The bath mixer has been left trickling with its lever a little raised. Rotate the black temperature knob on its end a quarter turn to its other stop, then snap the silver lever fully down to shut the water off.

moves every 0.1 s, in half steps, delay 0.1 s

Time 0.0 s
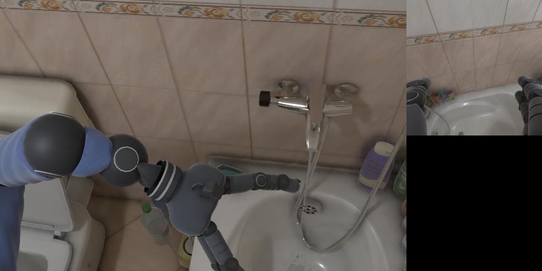C560 R504702316580554472461510408152t500408677i515590678m485590678e363734368

R498500502
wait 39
R499506512494494499500t500505500i500495500m500495500
R503514526488486499500t500512500i500488500m500488500e524542495
R508524539482478498500t500511500i500489500m500489500e523558489
R511532549478474498500t500510499i500490499m500490499e527572485
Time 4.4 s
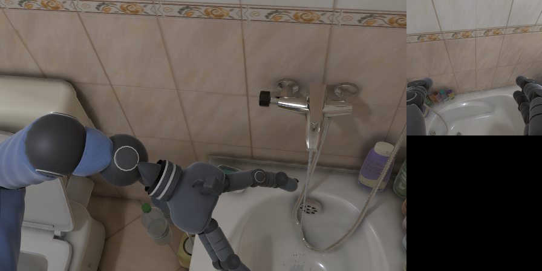C560 R504704319582552474468504405141t500417677i515581679m485581679e364742367

R508534553476472499500t500507499i500490499m500490499e520572482
R508532553474472497500t500506500i500489500m500489500e510566479
R506534552474472497500t500506500i500488500m500488500e514568476
R504536552475474497500t500507500i500488500m500488500e517570474
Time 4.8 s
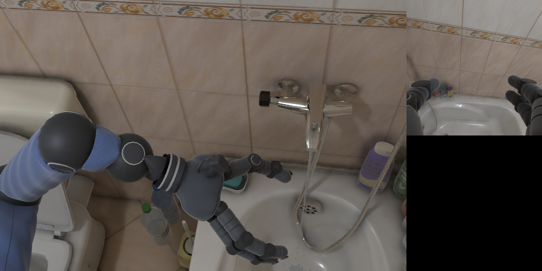C560 R507712331587546482488485402119t500426677i515568678m485568678e365758361

R504536552475474497500t500508500i500488500m500488500e523570471
R502536554474472497500t500508500i500488500m500488500e523568471
R502536554474472497500t500508500i500488500m500488500e525568469
R500538552474474497500t500509500i500488500m500488500e519560470
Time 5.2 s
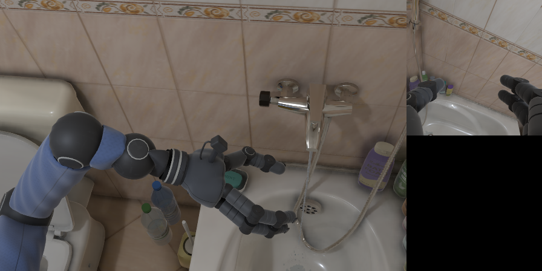C560 R509719343590542491506465407095t500436677i515553678m485553678e367773354

R498538553474474497500t500509500i500489500m500489500e519558468
R496538555474474497500t500510500i500495500m500495500e521560468
R496536553473474495500t500510500i500496500m500496500e526560465
R496538555473474495500t500511500e526558463
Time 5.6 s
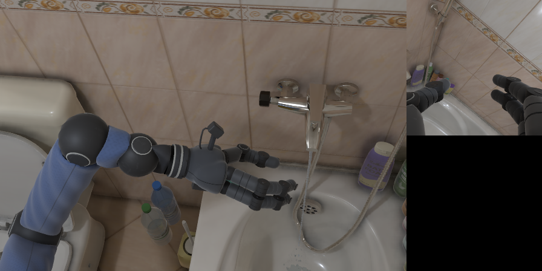C560 R509728355592538499522446419072t500447677i515542678m485542678e369786347

R494540555473476495500t500503500i500496500m500496500e518548466
R492540555473476495500t500512498i500489498m500489498e526550465
R492540553473474495500t500502500i500499500m500499500e526548465
R492538553471474495500t500512498i500495499m500495499e523540467
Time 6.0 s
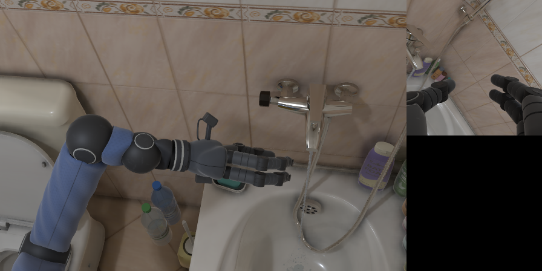C560 R508736367593536508533429437054t500459676i515535677m485535677e372797339

R488538556471476495500t500499501i500506501m500506501e529540467
R488540556473476495500e527538467
R490540553473476495500i500505501m500505501e515532472
R486538556471476495500e509526475
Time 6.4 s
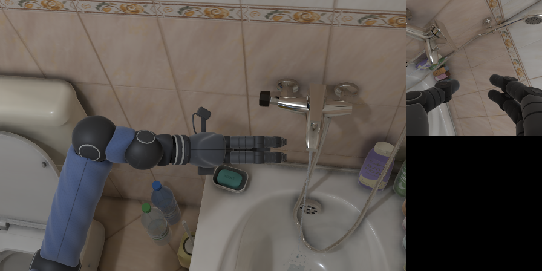C560 R506745379592535517539417461057t500460677i515539678m485539678e375804332

R484540556471476493500e508524477
R484540554471476493500e508524477
R484540554471476493500e510520481
R484538554471478495500e512516483
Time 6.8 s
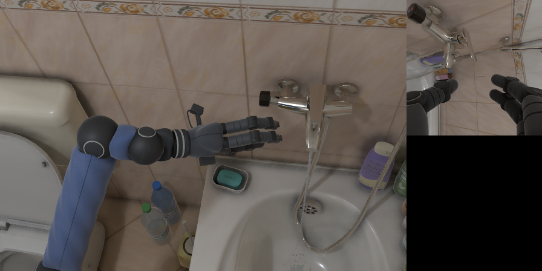C560 R503754392590536524539409488059t500459677i515540678m485540678e375809327

R484538554473478495500e512514485
R484538554471476493500
R482538554471476493500
R482536552471478493500
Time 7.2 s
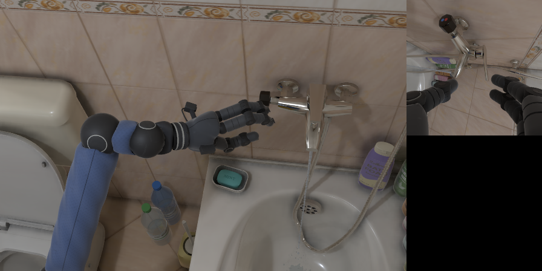C560 R500763404587538531534407516059t500459677i515540678m485540678e376811324

R482536552471478495500
R482534552471476495500
R479532551471476495500
R479534551471478495500
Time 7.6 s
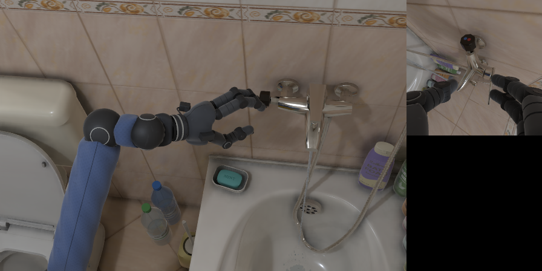C560 R496770416584541536526413542059t500459677i515540678m485540678e377811324

R479534551471478495500
R481532548471478495500
R484524540477482496500
R489516527484486498500
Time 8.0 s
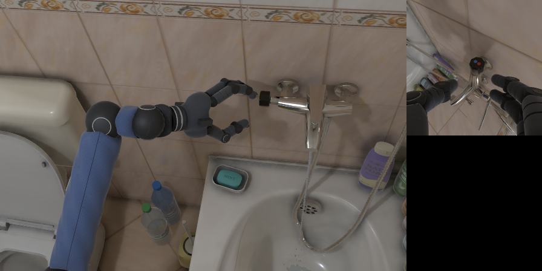C560 R492778427580546539514424563059t500459677i515540678m485540678e378810326

R494508515
hold
hold
hold
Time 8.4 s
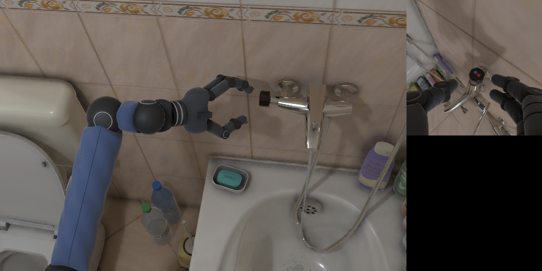C560 R491779429578548540511427567059t500459677i515540678m485540678e379809327

hold
R496500500
hold
hold
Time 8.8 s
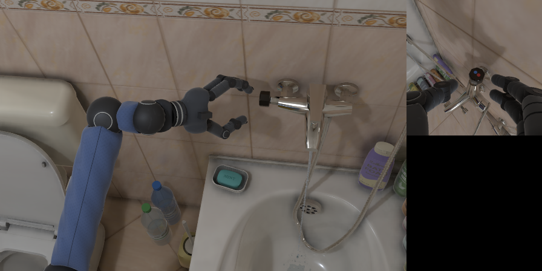C560 R491779429578548540511427567059t500459677i515540678m485540678e379809327

hold
hold
hold
hold
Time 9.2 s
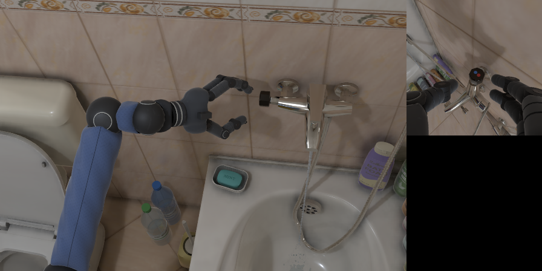C560 R491779429578548540511427567059t500459677i515540678m485540678e379809327

hold
hold
hold
hold
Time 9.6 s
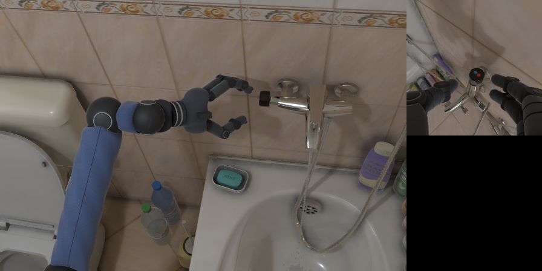C560 R491779429578548540511427567059t500459677i515540678m485540678e379809327

hold
hold
hold
hold
